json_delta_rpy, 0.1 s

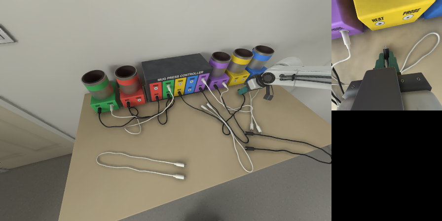R 861 -388 26, 37 1 -93, 1 -100 0, 15. Base. Head -14 54. Camera 513 177 499, 56 -14 -81, -25 -97 0

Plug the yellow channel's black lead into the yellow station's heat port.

{"arm": {"position": {"x": 8.8, "y": 0.2, "z": 7.7}, "grip": 0.08}}
